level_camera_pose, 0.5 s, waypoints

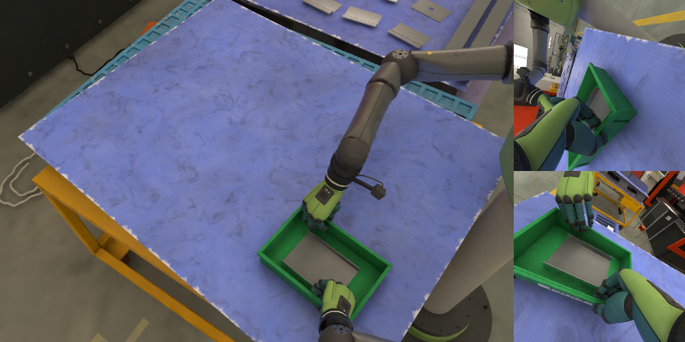R 168 1017 523, 15 99 4, -76 14 -63, 2, tips 14 40 124, 22 55 126, 3 59 125, -13 62 121, -28 62 109. L 144 1017 314, -37 88 31, -64 0 -77, 1, tips 15 -36 124, 18 -52 124, 5 -52 125, -13 -53 122, -28 -50 109. Camera 1995, -1 83 56, 100 1 0
R542754381515599504424514437002t500500500i500500500m500500500r500500500l500500500 L536754329463588531436500423001t500500500i500500500m500500500r500500500l500500500

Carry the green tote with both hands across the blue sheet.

R543745381513599506423514437027t501485500i499514500m500514501r500514500l500513500 L536745328464588531436500423024t500512500i500485501m500484500r501488499l500482500
